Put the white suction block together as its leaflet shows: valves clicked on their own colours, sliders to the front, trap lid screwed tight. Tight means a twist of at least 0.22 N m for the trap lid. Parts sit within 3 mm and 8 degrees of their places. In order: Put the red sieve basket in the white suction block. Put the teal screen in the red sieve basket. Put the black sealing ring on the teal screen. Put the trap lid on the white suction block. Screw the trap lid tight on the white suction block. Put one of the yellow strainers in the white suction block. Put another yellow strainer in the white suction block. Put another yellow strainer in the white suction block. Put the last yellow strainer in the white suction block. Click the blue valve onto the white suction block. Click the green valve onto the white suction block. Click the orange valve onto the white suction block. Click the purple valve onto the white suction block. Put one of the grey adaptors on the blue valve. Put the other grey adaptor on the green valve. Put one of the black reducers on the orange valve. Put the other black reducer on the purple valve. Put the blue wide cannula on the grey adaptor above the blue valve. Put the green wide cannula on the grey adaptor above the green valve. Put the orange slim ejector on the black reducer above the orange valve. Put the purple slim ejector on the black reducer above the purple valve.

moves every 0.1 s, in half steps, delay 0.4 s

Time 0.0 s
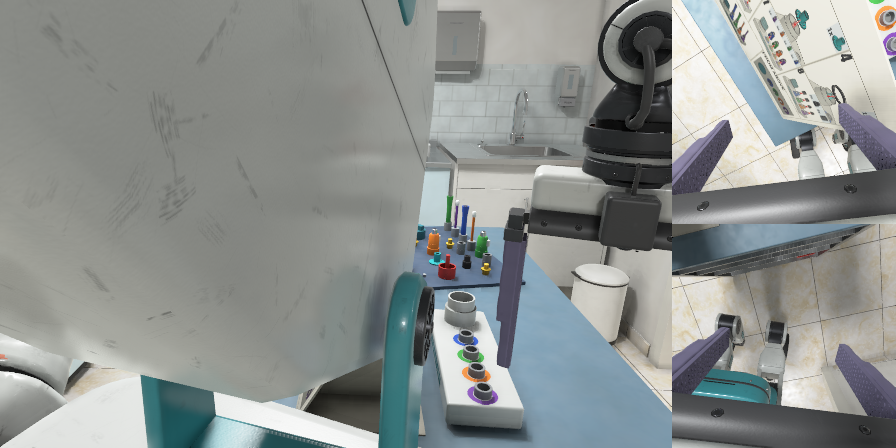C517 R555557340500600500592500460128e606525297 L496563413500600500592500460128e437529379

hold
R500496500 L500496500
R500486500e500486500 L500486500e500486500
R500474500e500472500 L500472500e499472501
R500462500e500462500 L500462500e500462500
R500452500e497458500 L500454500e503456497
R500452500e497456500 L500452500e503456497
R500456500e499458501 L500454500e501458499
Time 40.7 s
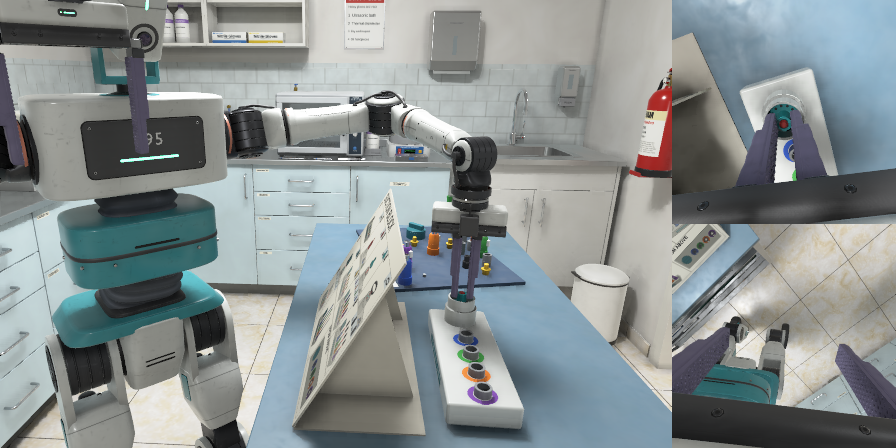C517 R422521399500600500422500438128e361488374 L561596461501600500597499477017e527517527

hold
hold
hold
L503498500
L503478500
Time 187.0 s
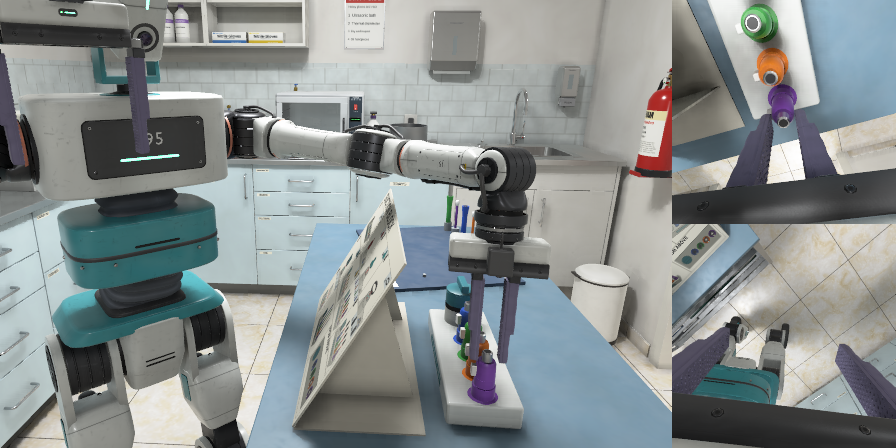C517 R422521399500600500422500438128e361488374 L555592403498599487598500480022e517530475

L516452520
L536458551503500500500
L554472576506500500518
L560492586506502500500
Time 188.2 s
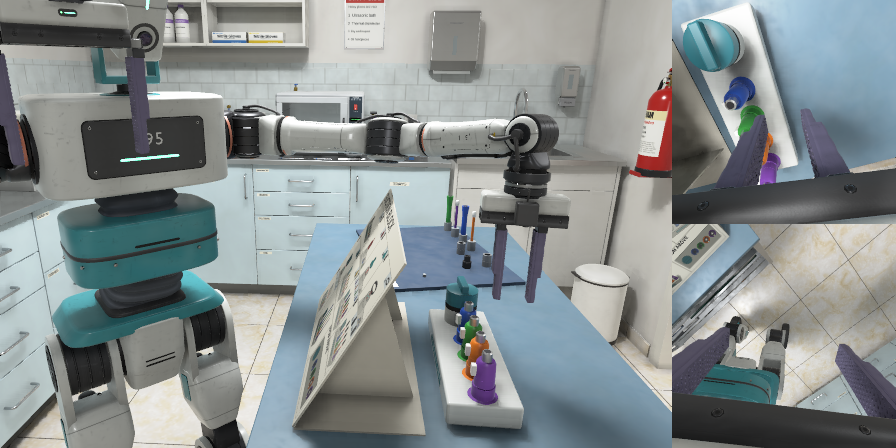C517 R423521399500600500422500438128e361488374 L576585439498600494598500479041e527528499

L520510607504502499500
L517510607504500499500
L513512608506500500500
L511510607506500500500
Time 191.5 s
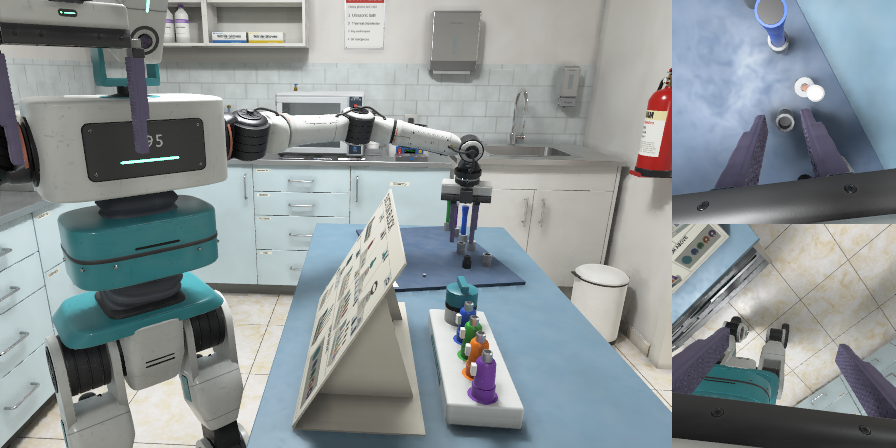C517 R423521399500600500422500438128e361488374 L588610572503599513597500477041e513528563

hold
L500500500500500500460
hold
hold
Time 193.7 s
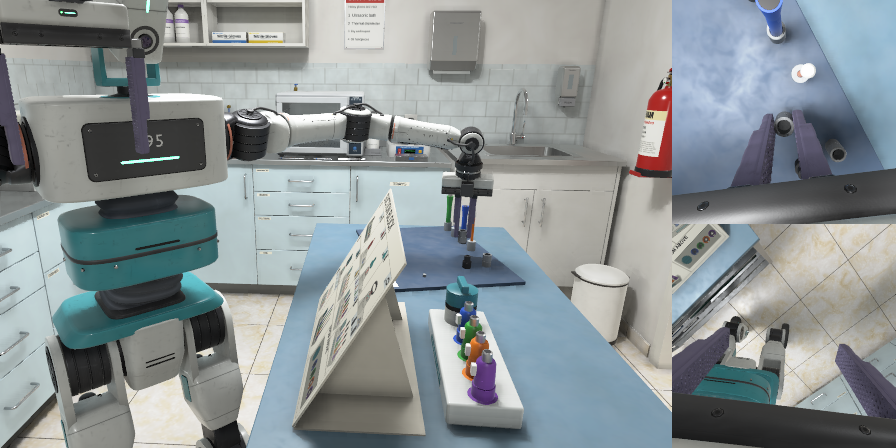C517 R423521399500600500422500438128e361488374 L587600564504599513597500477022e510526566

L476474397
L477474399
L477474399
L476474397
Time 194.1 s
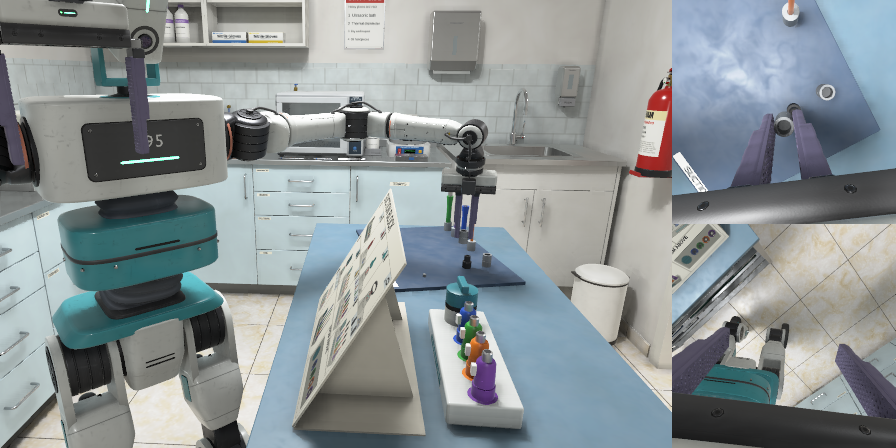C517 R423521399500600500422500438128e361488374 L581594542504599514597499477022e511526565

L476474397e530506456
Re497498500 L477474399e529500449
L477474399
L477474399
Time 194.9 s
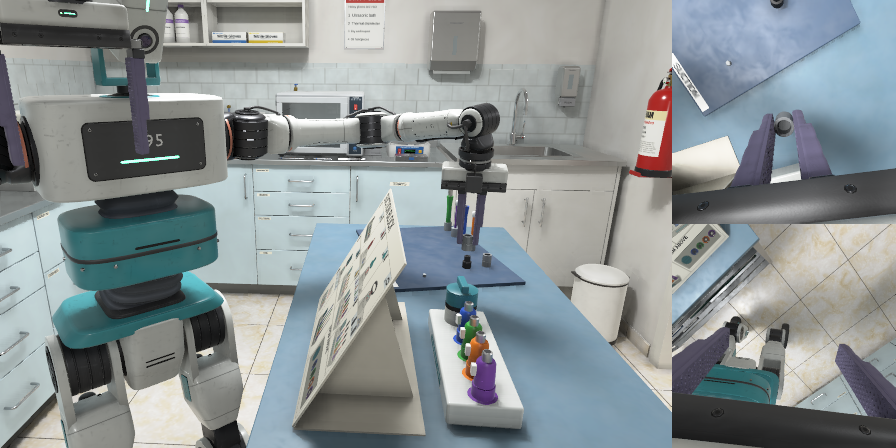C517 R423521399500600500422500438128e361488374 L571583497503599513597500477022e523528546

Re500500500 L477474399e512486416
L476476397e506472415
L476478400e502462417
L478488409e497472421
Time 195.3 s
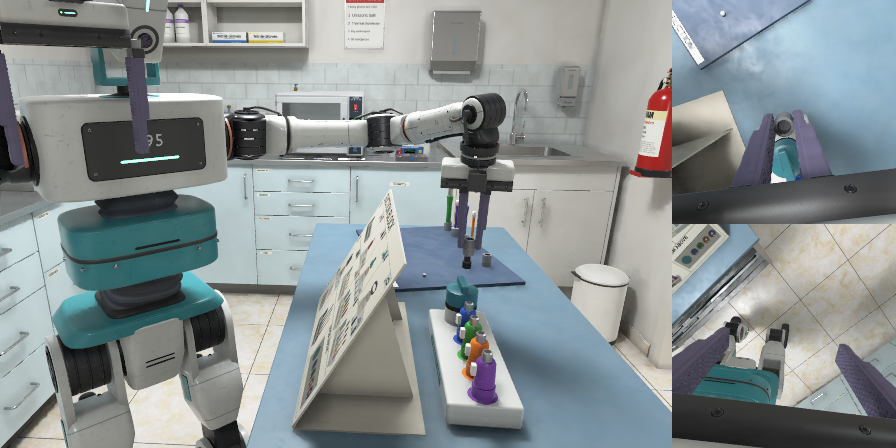C517 R423521399500600500422500438128e361488374 L566577474503599513597500477022e528528529

L482500421e494488432
L488516443
L493528463
L496538481
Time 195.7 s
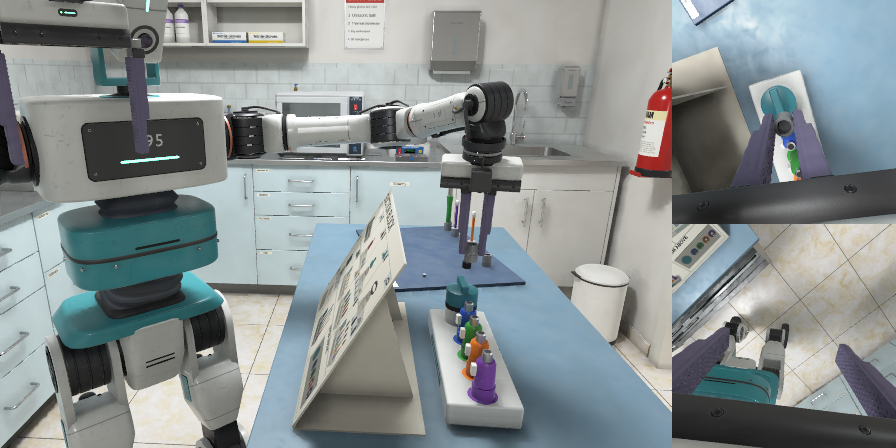C517 R422521399500600500422500438128e361488374 L561572453503599514597500477022e528522510

L498542491
L499540496
L500534500
L501522501
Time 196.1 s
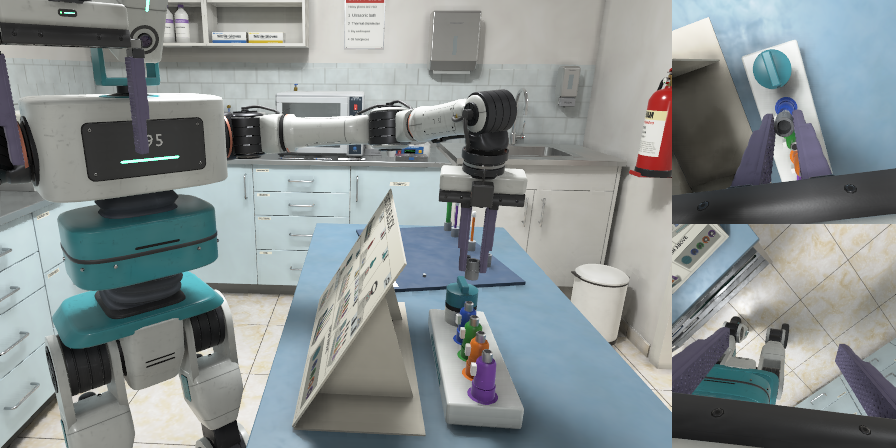C517 R423521399500600500422500438128e361488374 L559578443503599513597500477022e528523502

hold
hold
hold
L499502499
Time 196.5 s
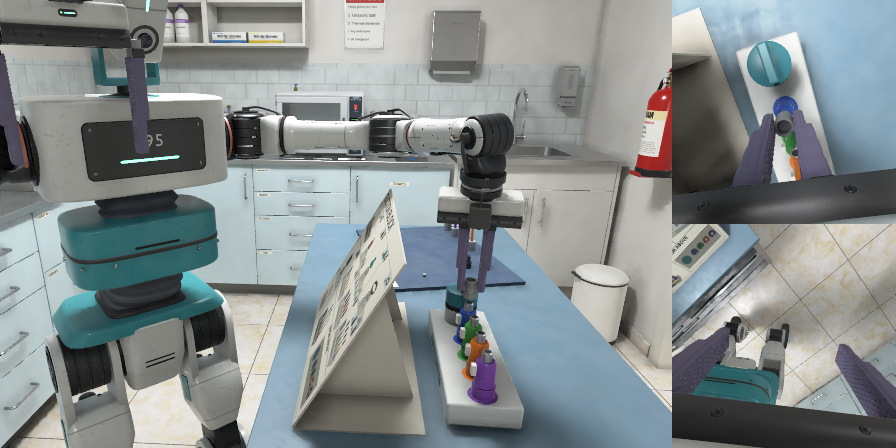C517 R423521399500600500422500438128e361488374 L559585443503599513597500477022e528526503

L500506500
L500508500
L499508501
L499506501
L500506500
hold
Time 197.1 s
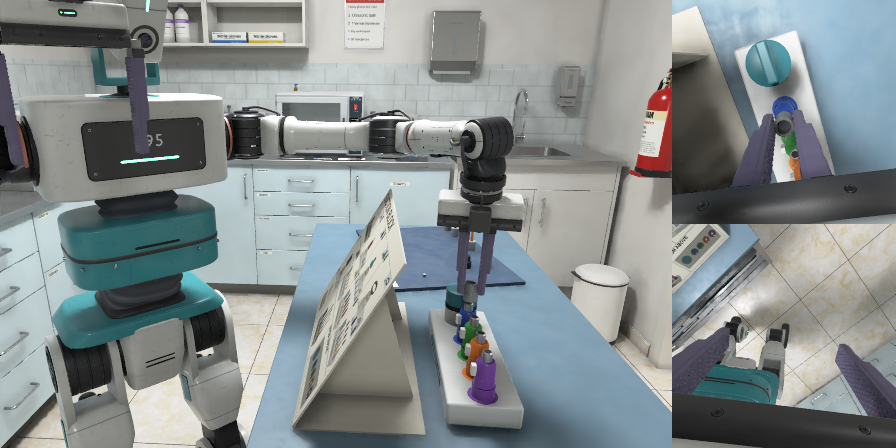C517 R423521399500600500422500438128e361488374 L559586443503599513597500477022e528527503

L500504500
hold
hold
hold
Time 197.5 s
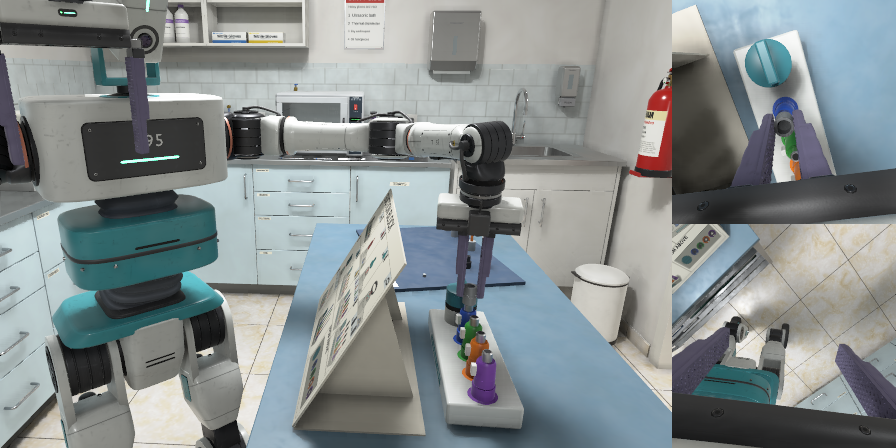C517 R423521399500600500422500438128e361488374 L559587443503599513597500477022e528527503

L501506499
L501512499
L501516499
L501514499
L500508500
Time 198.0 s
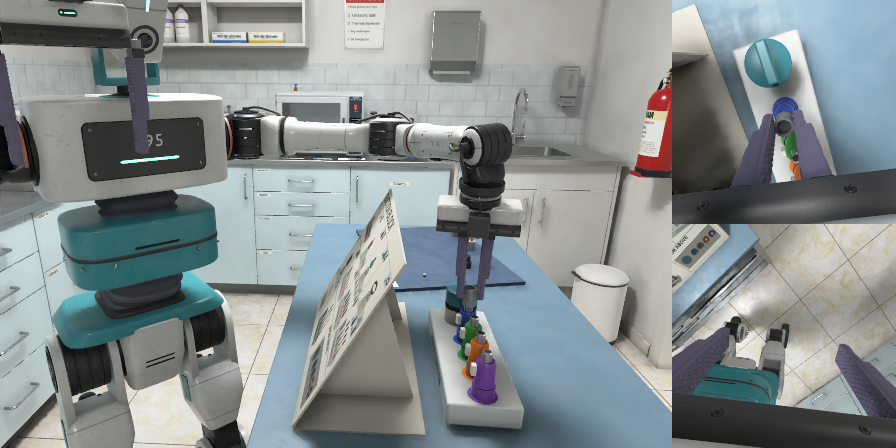C517 R423521399500600500422500438128e361488374 L559588443503599513597500477022e528528503

hold
hold
L500506500500500500514
L500506500500500500509
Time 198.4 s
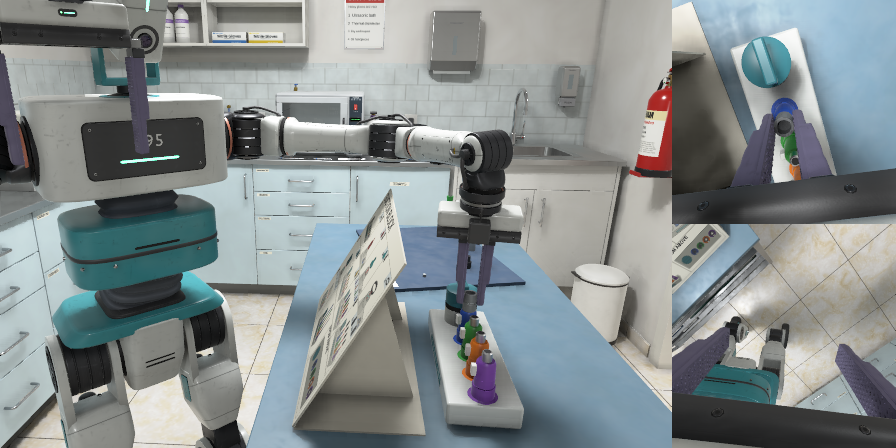C517 R422521399500600500422500438128e361488374 L559590443503599513597500477022e528528503

hold
hold
hold
hold
L501486501
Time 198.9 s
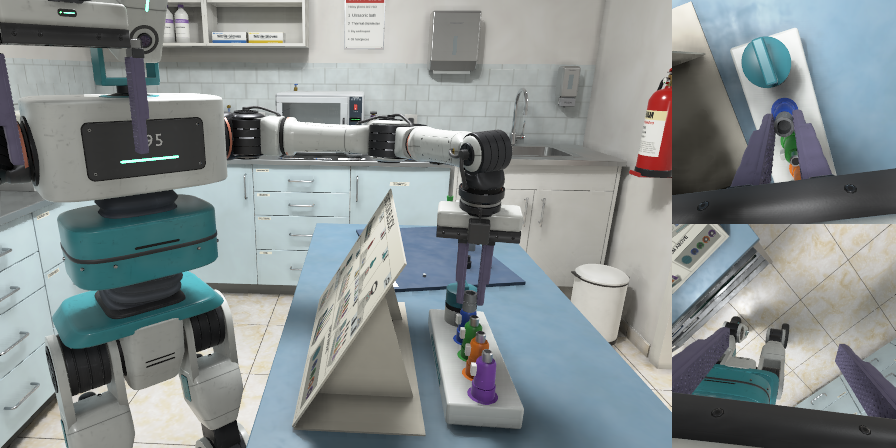C517 R422521399500600500422500438128e361488374 L559591443503599513597500477036e528529503

L501464501
L503450521500504500500
L511450556500510500500
L518468584500514500510
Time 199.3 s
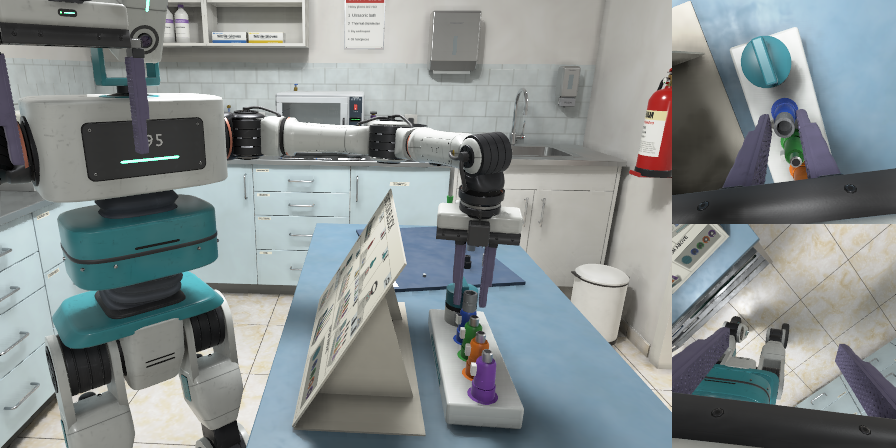C517 R423521399500600500422500438128e361488374 L559590443503599513597500477031e528528503

L522490597501518501500
L523506601501518501500
L523512601500518500500
L523514601500518500500
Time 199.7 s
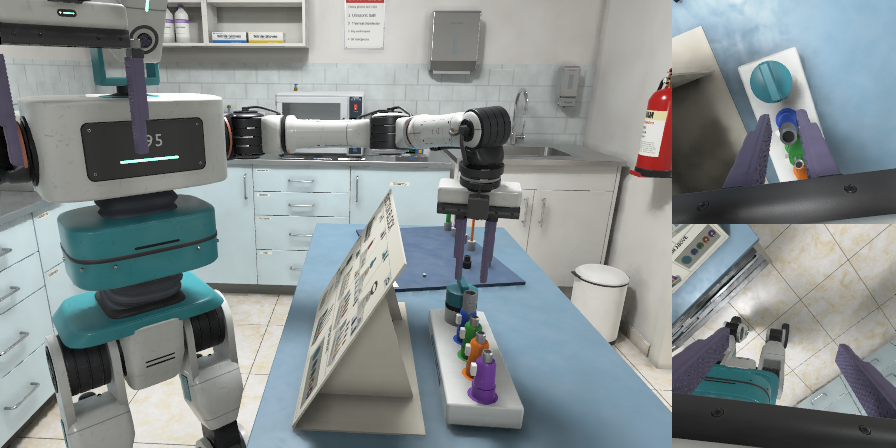C517 R422521399500600500422500438128e361488374 L561580454505599513596499471031e529525513

L526514601501518501500
L530514600501518501500
L532514599501518501500
L534514599500518500500
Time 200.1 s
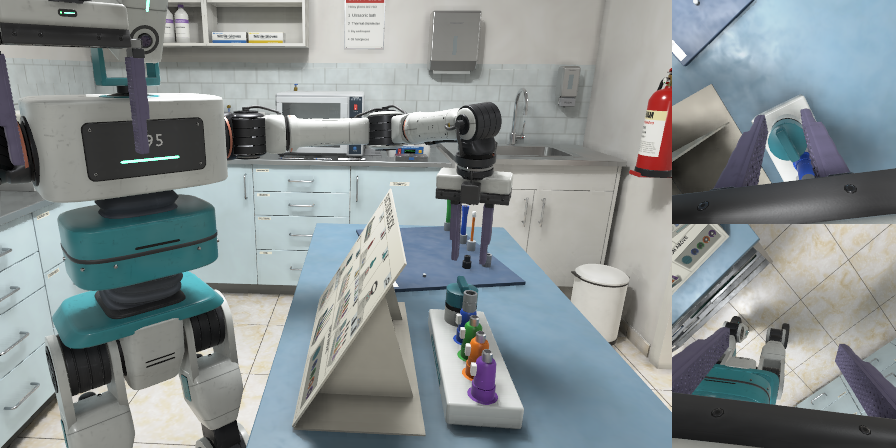C517 R423521399500600500422500438128e361488374 L566582476507599512590499457041e527526534

L537514599501518499500
L540514596501518499500
L543512594500518500500
L547512592500518500500
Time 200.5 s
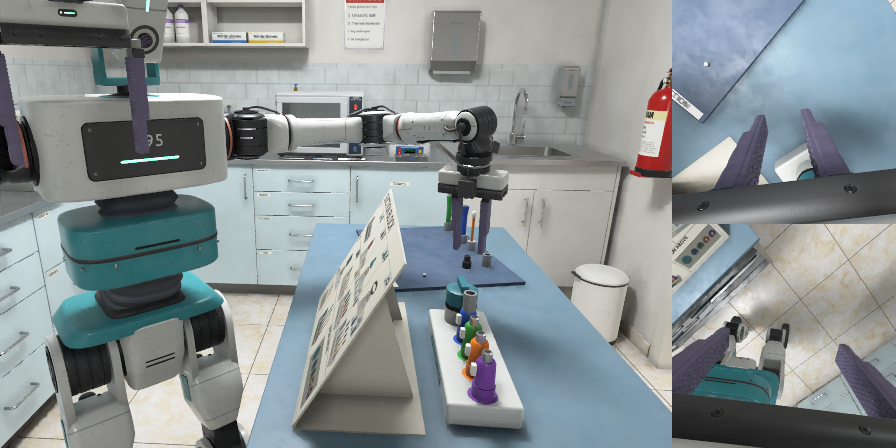C517 R423521399500600500422500438128e361488374 L573585498507599511583500445041e522527549

L552514591501518499500
L553514590501518499500
L555514588500518500500
L552518583500518500500
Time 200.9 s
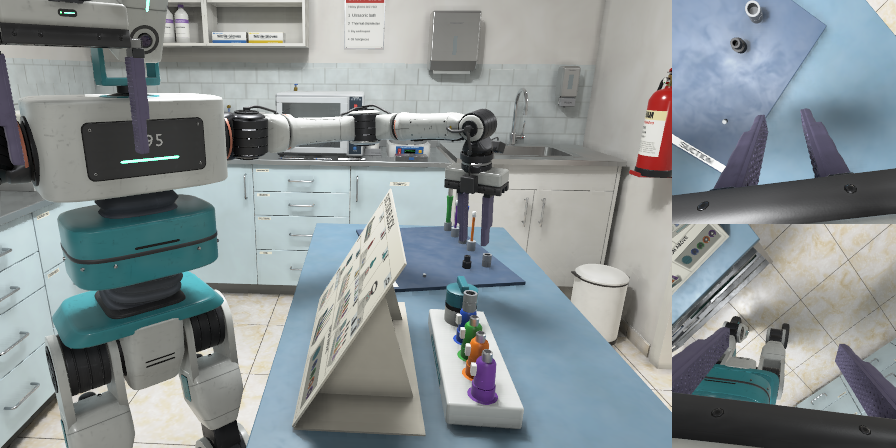C517 R423521399500600500422500438128e361488374 L583588519509599510575500434041e517527558

L547522574501516499500
L537528558503512497500
L527534541501508499500
L516538523501506499500
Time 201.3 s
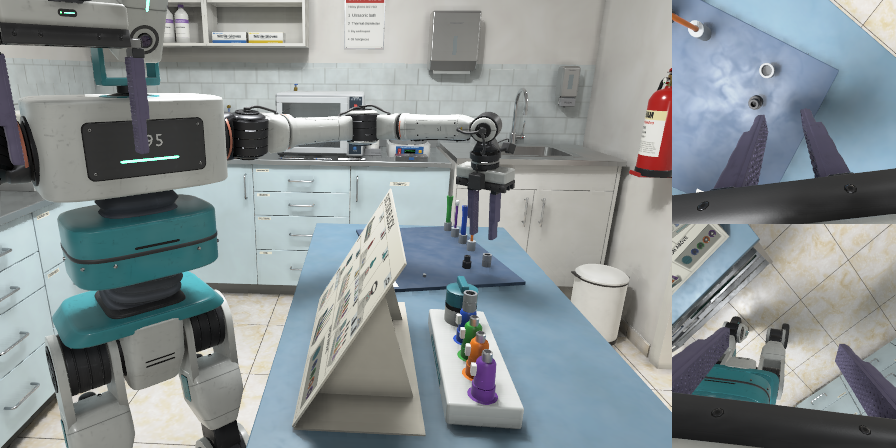C517 R423521399500600500422500438128e361488374 L594592539510599508565500424041e517528558

L508538512
L503530503
hold
hold
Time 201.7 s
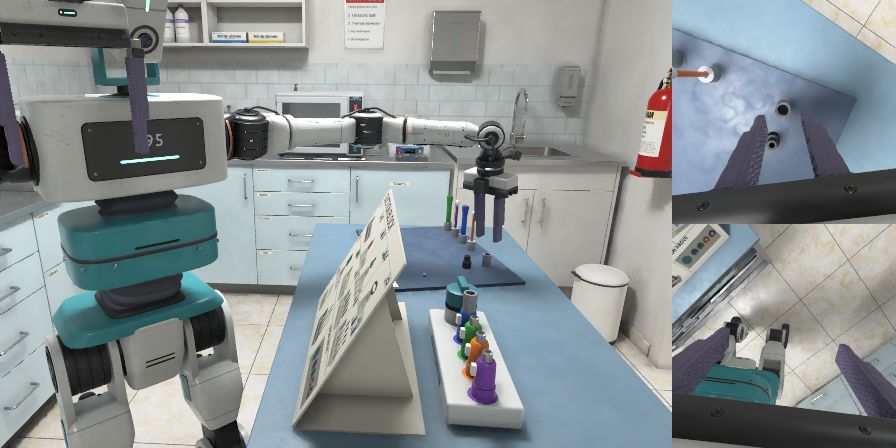C517 R423521399500600500422500438128e361488374 L600599549511599508560500420041e519529555

hold
hold
L501518499
L501534499
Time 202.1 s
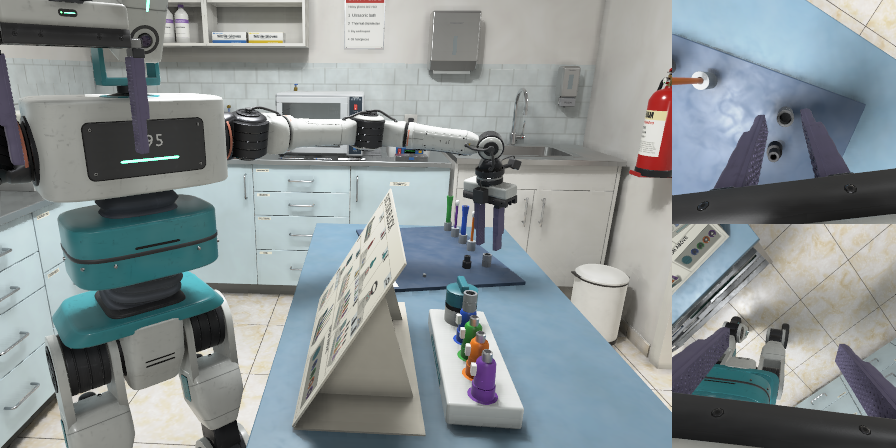C517 R423521399500600500422500438128e361488374 L600603549511599508559500420041e519530555

L500540500
L500536500
L500526500
L500514500
L500506500
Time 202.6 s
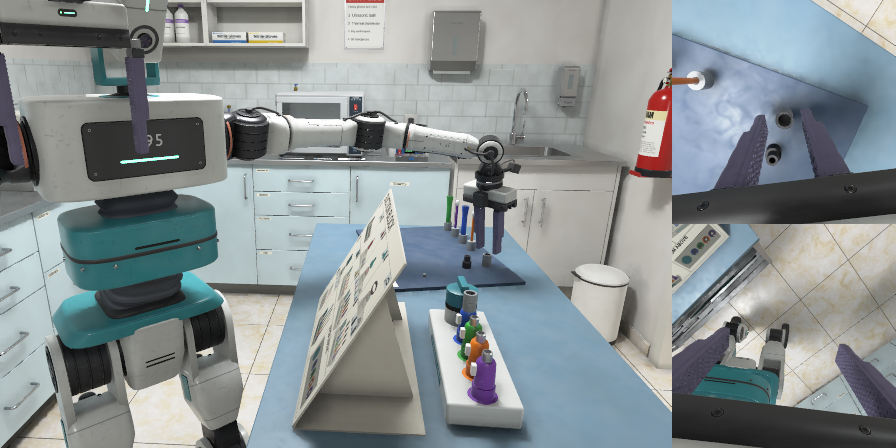C517 R423521399500600500422500438128e361488374 L600608549511599508560500420041e519531554

hold
hold
L501500499500500500460
hold
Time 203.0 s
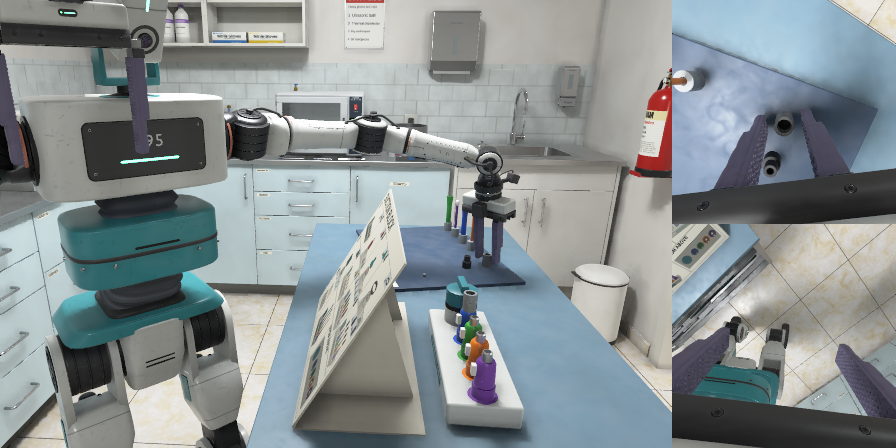C517 R423521399500600500422500438128e361488374 L601612549511599508560500420041e520532553

hold
hold
hold
hold
L499498501
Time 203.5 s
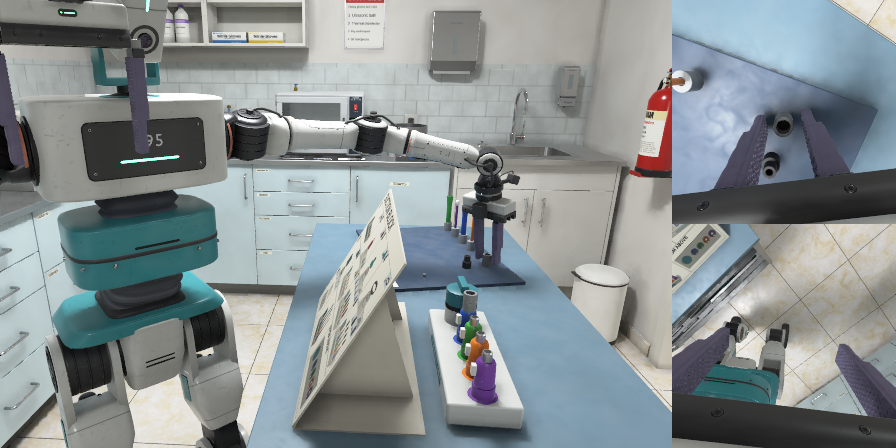C517 R423521399500600500422500438128e361488374 L601613549511599508560500420041e520532552

L499484501
L500468500
L500464500
L500470500
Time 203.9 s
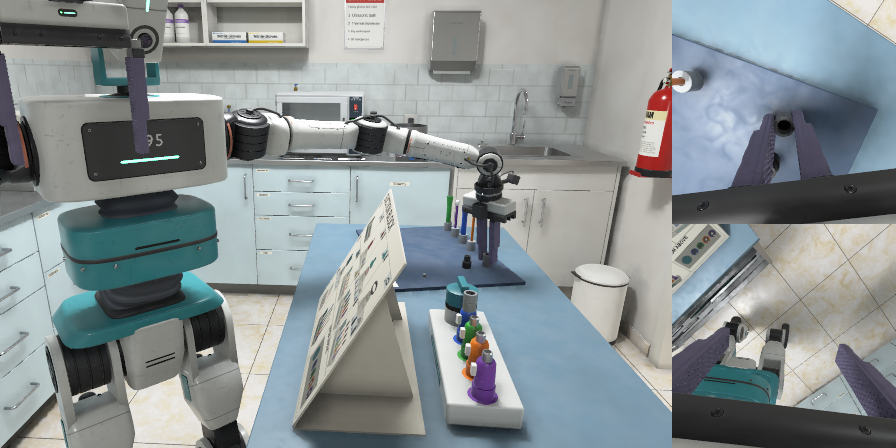C517 R423521399500600500422500438128e361488374 L601613549511599508560500420021e520532553

L500484500
hold
hold
L494486484
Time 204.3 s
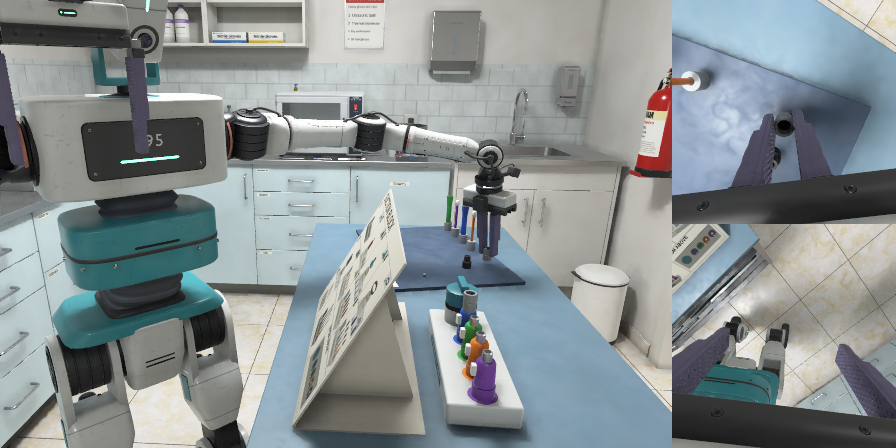C517 R423521399500600500422500438128e361488374 L601606549511599508560500420021e519530554

L484472465
L471466442500498500500
L461470422500496500500
L457472412499496501500
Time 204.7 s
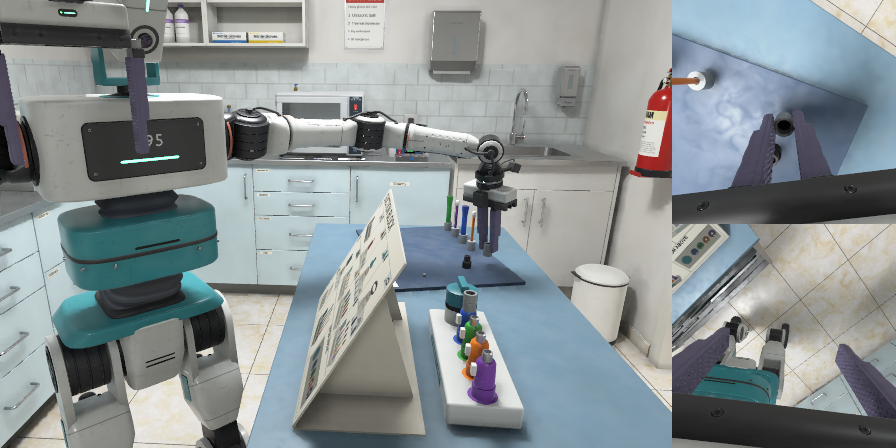C517 R423521399500600500422500438128e361488374 L600605549511599509560500420021e519530555

L457472409499496501500
L455474408499496501500
L455474408499496501500
L455474408500496503500
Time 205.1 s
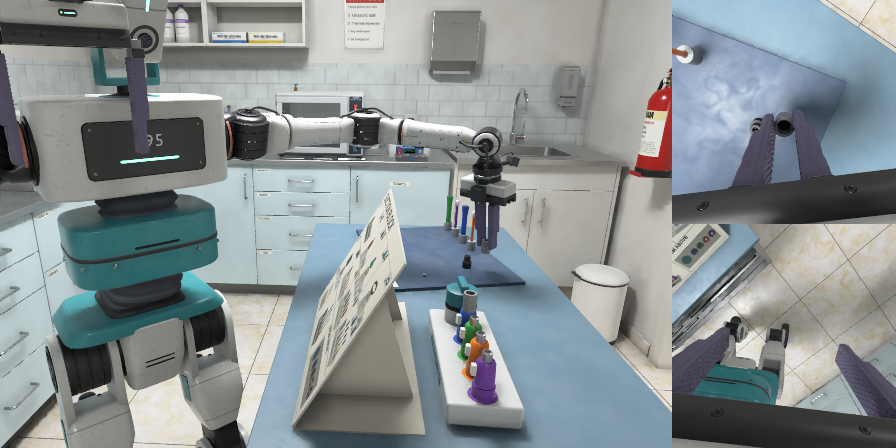C517 R423521399500600500422500438128e361488374 L594598534512599509561500421021e517528558

L457474406500496503500
L458474408500496500500
L458474408500496500500
L458474408499496501500
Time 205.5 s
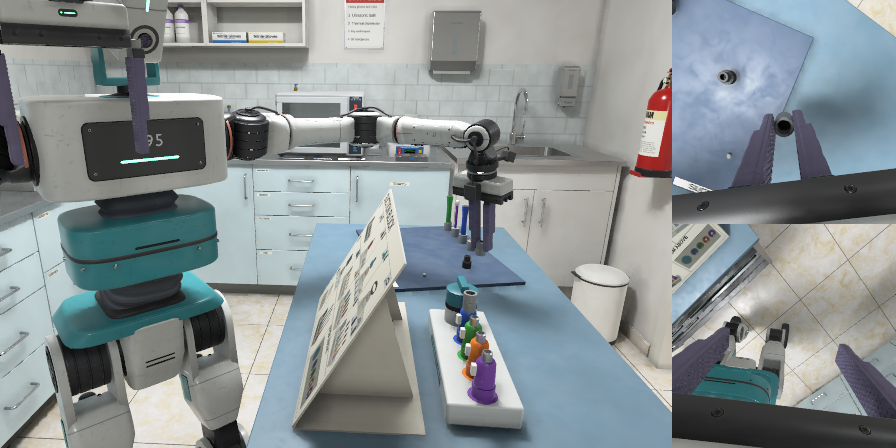C517 R423521399500600500422500438128e361488374 L584592514512599509564499423021e519528555

L460474406499496501500e523496446
L460474406500496500500e522492439
L460472406
L463474407500496500500
